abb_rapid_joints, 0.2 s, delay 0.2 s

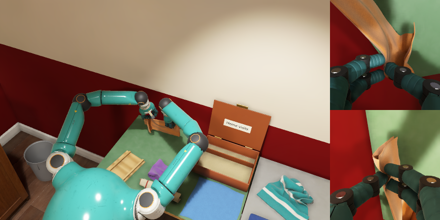R joints 142 52 -94 83 92 -74 -115, 667 -79 146, 41 0 -91, -91 6 -41, 0, tips 0 -5 146, 12 7 147, -12 7 147. L joints 143 49 -95 82 -88 73 -153, 665 60 145, 42 -1 -91, -72 61 -34, 0, tips 0 7 143, 12 -8 145, -12 -7 145. Torso joints 297. Base. Camera -461 -559 1336, 68 32 -66, 43 -90 0
T_ROB_R: MoveAbsJ [141.6,51.8,-94.3,82.8,91.6,-74.0,-114.5], vmax, fine, tool0;
T_ROB_R: g_MoveTo 0.0;
T_ROB_R: Set_thumb [0.0,-5.0,146.1];
T_ROB_R: Set_index [11.5,7.1,146.8];
T_ROB_R: Set_middle [-11.5,6.9,147.1];
T_ROB_L: MoveAbsJ [142.5,49.4,-95.2,82.4,-88.4,73.4,-153.4], vmax, fine, tool0;
T_ROB_L: g_MoveTo 0.0;
T_ROB_L: Set_thumb [0.0,7.3,143.1];
T_ROB_L: Set_index [11.5,-7.7,145.3];
T_ROB_L: Set_middle [-11.5,-6.7,144.9];
Set_torso [297.2];
Set_base [0.0,0.0,0.0];

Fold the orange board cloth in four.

T_ROB_R: MoveAbsJ [144.1,54.1,-92.5,90.5,99.0,-80.3,-111.3], vmax, fine, tool0;
T_ROB_R: Set_thumb [0.0,14.8,134.9];
T_ROB_R: Set_index [11.5,-7.4,140.0];
T_ROB_R: Set_middle [-11.5,-8.4,139.6];
T_ROB_L: MoveAbsJ [144.3,54.4,-93.0,91.6,-81.2,79.6,-147.4], vmax, fine, tool0;
T_ROB_L: Set_thumb [0.0,-3.9,137.5];
T_ROB_L: Set_index [11.5,1.9,141.2];
T_ROB_L: Set_middle [-11.5,1.8,140.9];
Set_torso [298.2];
Set_base [-0.1,-0.1,0.0];
